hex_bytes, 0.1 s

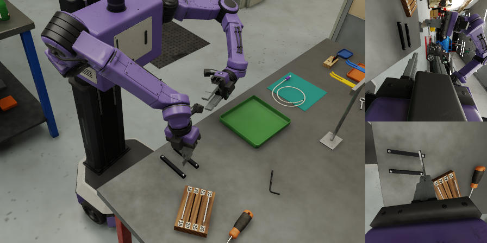R 69 847 705, 22 98 3, 86 -18 -47, 2. L 144 817 926, -56 18 -81, -33 -94 2, 40. Camera 965, 5 70 71, 100 -6 0

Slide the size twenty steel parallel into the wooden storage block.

71D88781F8567E7795FFF8008007FF80080080093A
